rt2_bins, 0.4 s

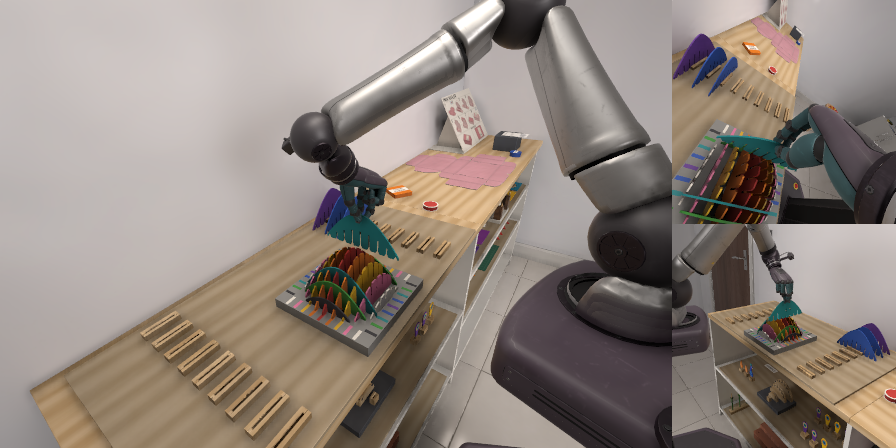R 488 90 204, 3 -9 -100, 16 -98 9, 0, tips 15 40 124, 24 52 126, 6 54 125, -10 43 56, -22 42 51. Base. Camera 14 503 524, 71 -52 -48, -61 -79 -5

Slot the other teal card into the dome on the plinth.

0 129 125 118 130 125 132 255 128 128 128 128 128 128 128 128 128 128 128 128 128 128 128 128 128 128
